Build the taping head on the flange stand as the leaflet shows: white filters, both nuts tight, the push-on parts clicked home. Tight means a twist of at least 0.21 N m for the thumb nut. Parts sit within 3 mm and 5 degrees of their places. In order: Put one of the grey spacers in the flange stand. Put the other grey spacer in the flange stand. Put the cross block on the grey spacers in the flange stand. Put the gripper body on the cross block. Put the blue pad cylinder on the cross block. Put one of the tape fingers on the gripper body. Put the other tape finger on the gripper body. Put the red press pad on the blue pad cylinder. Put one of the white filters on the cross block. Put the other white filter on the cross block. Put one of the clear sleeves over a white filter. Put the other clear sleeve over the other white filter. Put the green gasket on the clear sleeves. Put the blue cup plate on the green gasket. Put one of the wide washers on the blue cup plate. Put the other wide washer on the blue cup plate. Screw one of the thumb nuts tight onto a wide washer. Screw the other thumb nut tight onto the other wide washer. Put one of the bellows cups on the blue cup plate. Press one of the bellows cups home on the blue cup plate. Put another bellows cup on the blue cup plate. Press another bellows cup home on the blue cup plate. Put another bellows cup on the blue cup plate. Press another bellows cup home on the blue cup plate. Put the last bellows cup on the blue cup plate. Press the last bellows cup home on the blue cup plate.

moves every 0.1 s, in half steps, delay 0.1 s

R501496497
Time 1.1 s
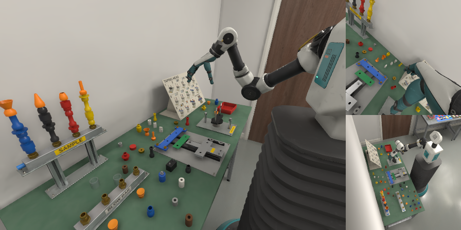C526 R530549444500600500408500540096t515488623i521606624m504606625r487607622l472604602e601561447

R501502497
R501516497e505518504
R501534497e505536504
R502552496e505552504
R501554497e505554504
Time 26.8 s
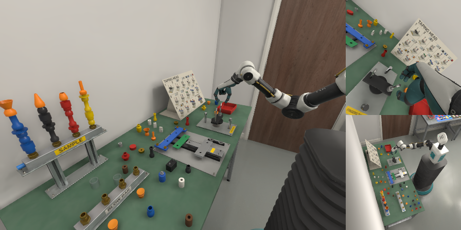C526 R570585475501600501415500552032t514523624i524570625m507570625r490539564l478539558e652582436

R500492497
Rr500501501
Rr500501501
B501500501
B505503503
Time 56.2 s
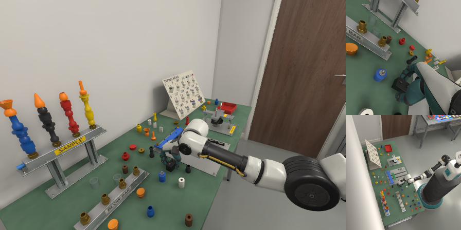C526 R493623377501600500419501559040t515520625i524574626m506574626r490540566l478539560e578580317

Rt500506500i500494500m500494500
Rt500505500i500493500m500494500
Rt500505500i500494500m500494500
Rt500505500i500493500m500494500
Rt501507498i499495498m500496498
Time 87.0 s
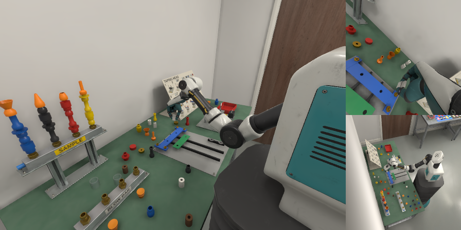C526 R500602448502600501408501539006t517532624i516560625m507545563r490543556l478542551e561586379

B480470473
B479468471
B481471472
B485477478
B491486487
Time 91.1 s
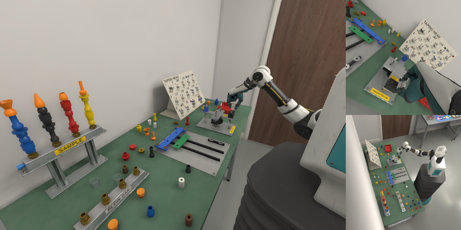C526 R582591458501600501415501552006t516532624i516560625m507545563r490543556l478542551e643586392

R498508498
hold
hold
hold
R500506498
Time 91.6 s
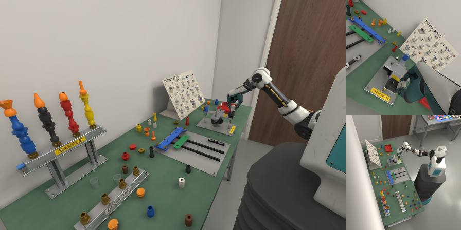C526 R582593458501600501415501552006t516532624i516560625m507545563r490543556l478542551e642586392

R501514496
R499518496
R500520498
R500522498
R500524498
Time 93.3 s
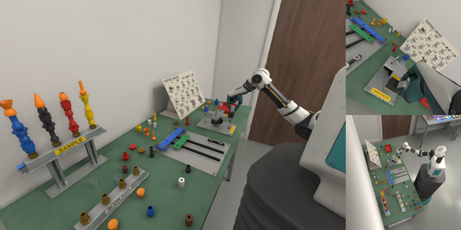C526 R582594458501600501415501552007t516531624i516561626m507545563r490543556l478542551e643587391

R498462498t500495500i500504500
R492444501t500491500i500509499m500499505r500500503l500500503
R468446512t499493500m500499504r500499504l500499503
R445462521t499496500m500500506r500498507l501498506
R434478525m499500506r500499504l500499504
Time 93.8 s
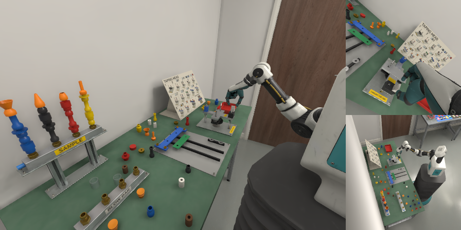C526 R579585460501600501415500552020t515522624i516571625m507544567r490542559l478541554e631584396

R440490522i499500501m499500506r500501503l500500503
R464496513m500500505r500500502l500500502
Rm500500502r500500502
Rm500500501
Rr500499501l501500501
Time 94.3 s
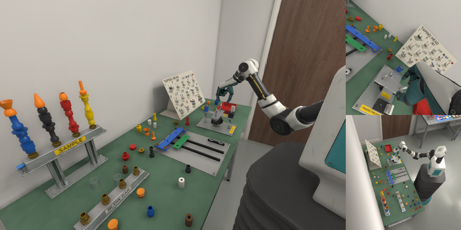C526 R569583464501600501415501552021t515522624i515572626m506544574r490541564l478540558e619584398

Rr500499501
Rl500499501 B501499503
Rr500500501l500499501 B502496512
B505493524
B508489537
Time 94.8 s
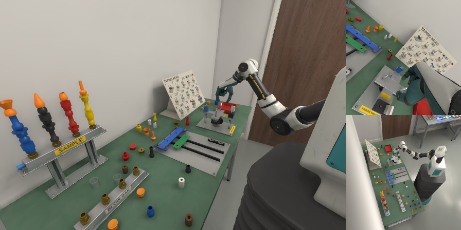C526 R566583464501600501413501550021t515522624i515572626m506544574r490540566l478539560e616584400

B510485549
B512482559
B515480568
B516478573
B517477576
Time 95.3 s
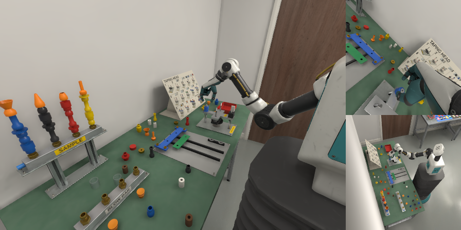C526 R539583467501600501405501531021t515522624i515572626m506544574r490540566l479539560e599584415

B517477578
B517478577
B516479573
B515480567
B513482560
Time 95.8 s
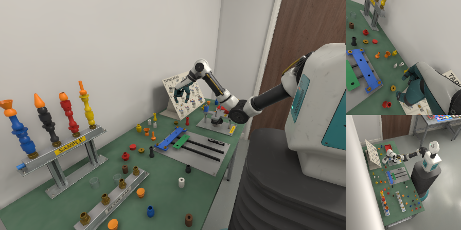C526 R500583461501600501400501504021t515522624i515572626m506544574r490541566l479539560e573584428

B510486549
B508489538
B505492525
B502496512
hold
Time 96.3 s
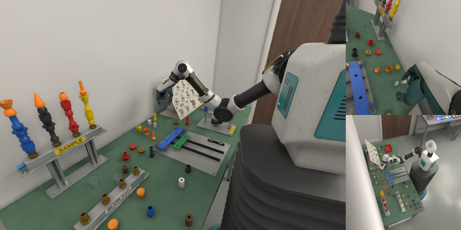C526 R482583453501600501401501489021t515522624i515572626m506544574r490541566l479539560e561584431

hold
hold
hold
R486520508500494500500
R470544518500486500500
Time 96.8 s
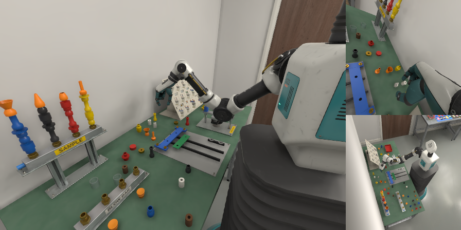C526 R482583453501600502401501489021t515522624i515572626m506544574r490541566l479539560e561584431

R457564525500480500500
R453568529499478501500
R455570528499478501500
R457566528501478501500
R462556524501482501500
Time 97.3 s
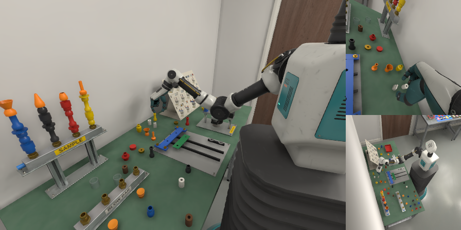C526 R471600461501600500404501472021t515522624i515572626m506544574r490541566l479539560e555579431

R467544518501484501500
R482524510
hold
R503498497
hold
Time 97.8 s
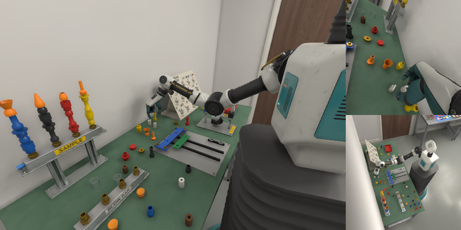C526 R465608464501600501407501463021t515522624i515572626m506544574r490541566l479539560e551575431

hold
R500518497500514500500
R500540497500528500500
R501558496500528500500
R501558496501516501500
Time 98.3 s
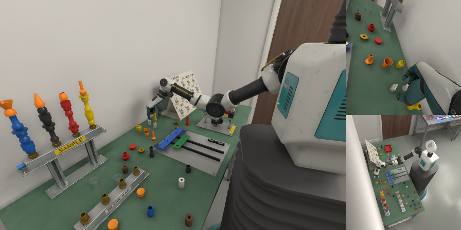C526 R465614464501600500403501475021t515522624i515572626m506544574r490541566l479539560e553579428

R501552496500508500500
R501540499
R501518499
hold
R501496496
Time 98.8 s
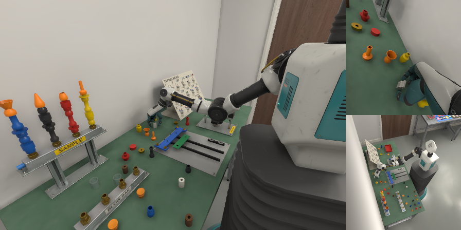C526 R466625464501600500402501480021t515522624i515572626m506544574r490541566l479539560e554581427

hold
hold
Rt500504501i500493500
hold
Rt500504500i500493499
Rt500505500i501493500
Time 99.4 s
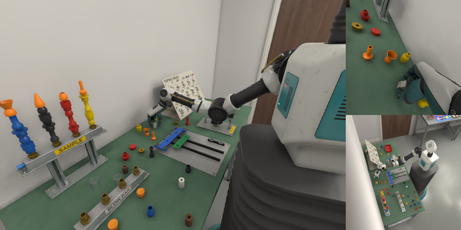C526 R465625464501600500402501480014t515525625i515565626m506544574r490541566l479539560e554581426

Rt500506500i501494500
Ri501495500
Rt500501500
Rt501513496i502486495m500500499r500500499l500501499
Rt503526490i505474488m500500497r500500497l501500497
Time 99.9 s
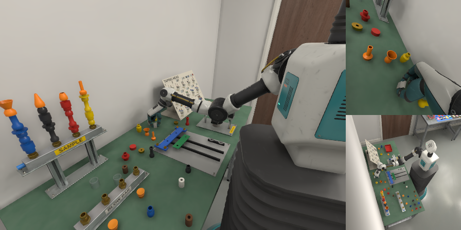C526 R465624464501600500402501480008t515529625i516560626m506544574r490541566l478539560e554581426

Rt504535484i506466482l501500497
R501480499i507468483m500500497r500500497l501501497
R503454497i507467483m500500497r500500497l501500497
R514426497501502501500m500500497l501500498
R531412497500506500500m500500497r500500497l500500498
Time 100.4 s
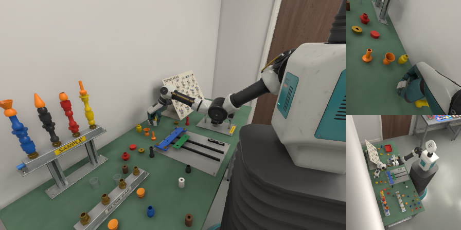C526 R466617464500600501402500480006t515531624i516560625m506544569r490540561l479539555e555581427

R547408499500510500500
R554408497500512500500t504532486i507466482m500500497r500501497l500500498
R558412496499512499500
R558412496499512499500m500500497r500501498l500501498
R555414496499510499500
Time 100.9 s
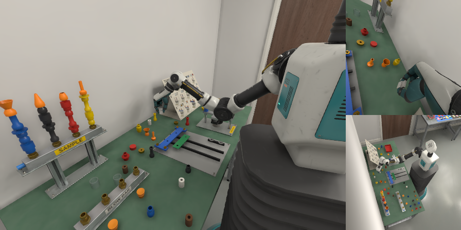C526 R479596464500600501401500490006t515531624i516560626m506544565r490541558l479540552e564583434

R552418496499510499500
R548426497499510499500m500501498r499501499l500501499
R542436497499510499500
R531454497
R516474496
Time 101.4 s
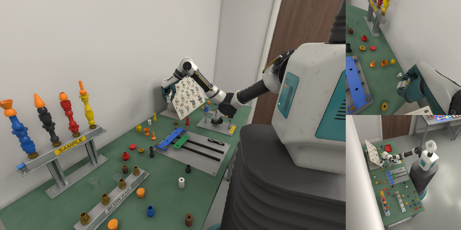C526 R490579464501600500400501498006t515531624i516560626m506545562r490542556l478541551e572580443

hold
hold
hold
B499500499
B494504491
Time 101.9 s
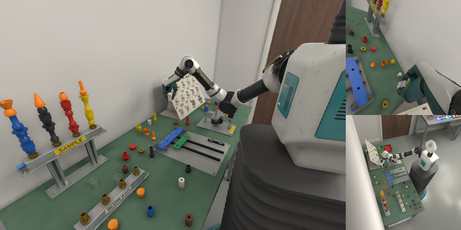C526 R490579464501600500400501498006t515531624i516560626m506545562r490542556l478541551e572579443

B483510477
B471517460
B461523446
B454528437
B449531431
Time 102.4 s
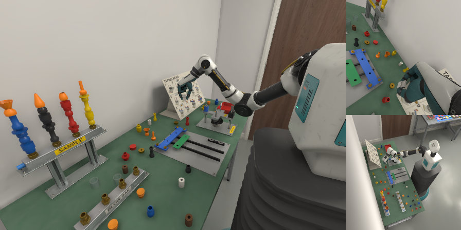C526 R523578464501600500401501513006t515531624i516560626m506545562r490542556l478541551e601579431

B450531431
B454529434
B461525444
B470518458
B481511474
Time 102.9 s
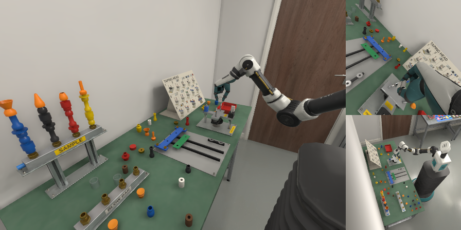C526 R567578454500600500406500534006t515531624i516560626m506545562r490542556l478541551e635579407

B493504489
hold
hold
hold
hold
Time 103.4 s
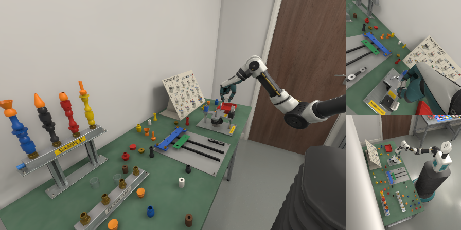C526 R570579455501600499407501536006t515531624i516560626m506545562r490542556l478541551e638579404

hold
hold
hold
hold
hold
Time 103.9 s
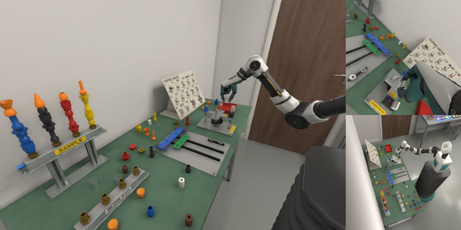C526 R570579454501600500407501536006t515531624i516560626m506545562r490542556l478541551e637579404

hold
R520516493500512500500
R539536490500522500500
R550548490500526500500
R544540493500524500500
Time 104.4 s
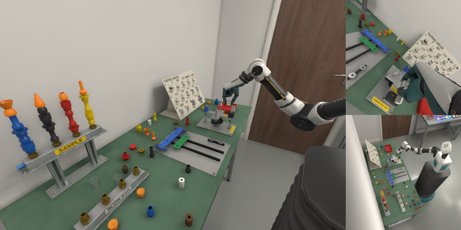C526 R576585453501600499412501547006t515531624i516560626m506545562r490542556l478541551e648582402

R526526494500516500500
hold
hold
hold
hold
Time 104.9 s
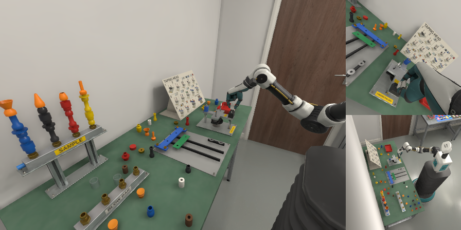C526 R579588453501600499415501553006t515531624i516560626m506545562r490542556l478541551e654582401

R501500498501504498500
R501504498501508498500
R499506497500508500500
R499506497
R499504497
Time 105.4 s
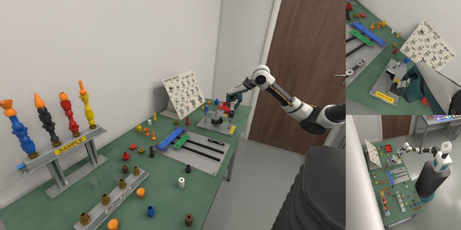C526 R579590453501600499417501556006t515531624i516560626m506545562r490542556l478541551e653584399

hold
hold
hold
R500502496
R500506496500498500500
R499510497
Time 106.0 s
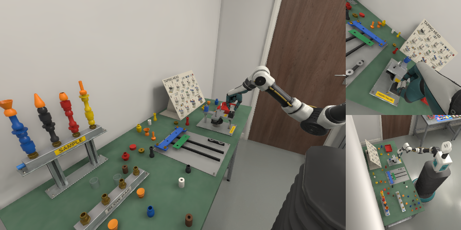C526 R579592453501600499417501556006t515531624i516560626m506545562r490542556l478541551e653584399

R501508498
R499504497
hold
hold
hold
R501504498
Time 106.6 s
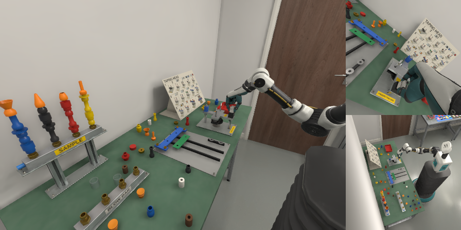C526 R579593453501600499417501556006t515531624i516560626m506545562r490542556l478541551e653585398

R501512498
R501518498
R500520496
R499522497
R501524498
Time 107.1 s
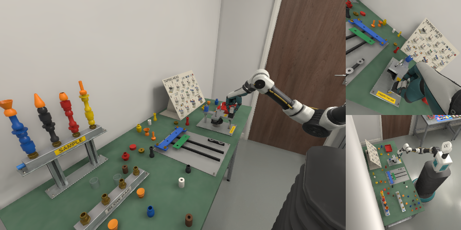C526 R579595453500600500417500556006t514532624i516560625m506545562r490542556l478541551e654586397

hold
R501520498
R501504498
R501490498
R501488498
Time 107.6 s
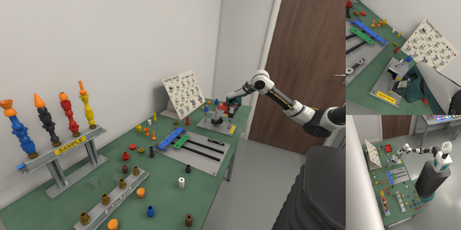C526 R579595453500600500417500556006t514531624i516560625m506545562r490542556l478541551e654585398

hold
hold
Rt503526490i505474488r500501499
R500490496t501509498i502490497r500501500
Rt500499500i500501500r500499500
R502486496t500497500i500503500r500499500
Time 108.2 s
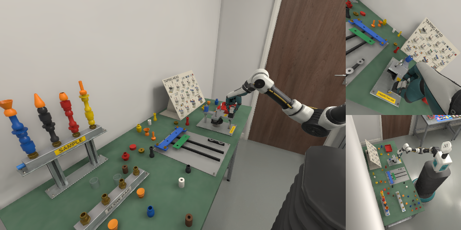C526 R579594453501600499417501556008t515530624i516560626m506545562r490543556l478541551e654585398

R502470496t500495500i499504500
R499454497t500492500i499508499m500499505r500499504l500499504
R499448497t500495500i499508499m500499504l500499503
R499452497t501498500i500505500m500499508r500499507l501498506
R499468497t500501500i500501500m500500505l500500503
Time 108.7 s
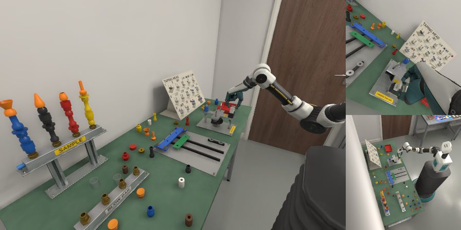C526 R579586453501600499417501556019t514523624i515570625m506544566r490541560l478540554e652581402

R499484497i500499500r500500504l500500503
Rt500501500m500500502l500500502
Ri500499500m500500502r500500502l501499502
Rm500500502l501500501
Rt500499500i500501500m500500502
Rt500492502i501510502m499501512
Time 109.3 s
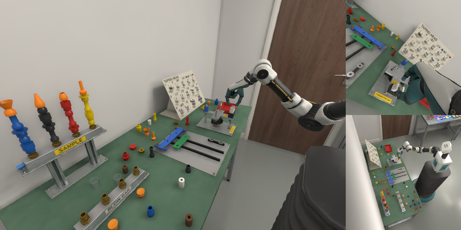C526 R579583453501600499417501556018t515524624i515570625m507544573r490540566l479540559e652581402

Rt500479502i503522502m498510533
Rt500470499i506529499m497543548
Rt501473497i505524497m498557539l500499501
Ri506514497m502549517
Rt500492498m503526502
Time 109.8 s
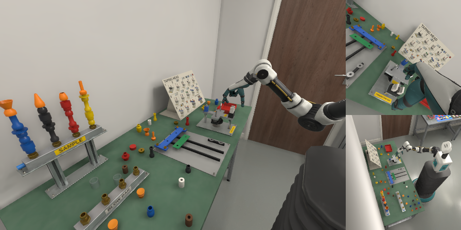C526 R579583453501600499417501556095t515490624i522604625m504597626r490540566l479539559e652581402

Rm502510499
hold
Rt500516501i500485501m500488500
Rt500517501i500484501m500488500
Rt500515501i500487500m500488500
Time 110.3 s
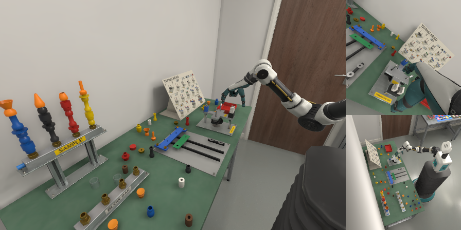C526 R579583453501600499417501556079t515500624i524593626m506596625r490540566l478539560e652581402

Rt500512500i500489500m500488500
Rt500507500i500489500m500488500
Rt500506500i500495500m500488500
Rt500504500i500496500m500495500
Rt500504500m500496500
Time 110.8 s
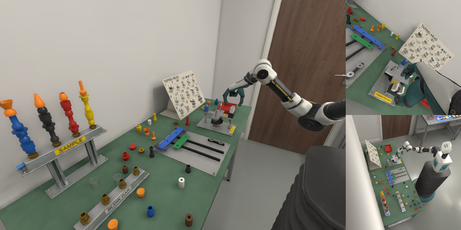C526 R579583453501600499417501556054t515512624i524581625m506580625r490540566l478539560e652581402

Rt500499500i500499500m500499500
Rt500506499i500496499m500495499r500500499l500500499
Rt499500500i500499500m500499500r500500501l501500500
Rt500507500i500497500m500497500r500500499l501500499
Rt500499500i500501500m500502500r500500501l500500501
Ri500501500m500501500
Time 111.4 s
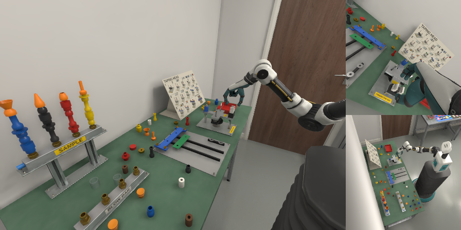C526 R579583453501600499417501556045t515517624i524577625m506577625r490540566l479539559e652581402

hold
hold
Rl501500500
B500500501
B505502509
B512507524
